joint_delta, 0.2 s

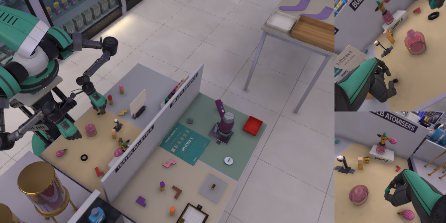R joints 43 42 -29 127 35 -97 66, 497 -152 95, 6 25 -97, 97 -26 -1, 4, tips 16 33 124, 16 59 125, 7 45 63, -10 43 57, -22 42 51. L joints 82 46 -85 130 39 -85 81, 441 68 23, 0 0 -100, -100 6 0, 8, tips 17 -30 106, 18 -61 107, 6 -45 62, -10 -43 56, -22 -41 51. Torso joints 223. Base. Camera 1331 -665 1397, -31 55 -78, 84 53 3

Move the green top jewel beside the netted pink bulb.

R496485476531433434589496t500507498i501493498m500499500r500499499l501500500 L518566529520557547416501t500500500i499498500m500501506r500501503l501502504 B500500500
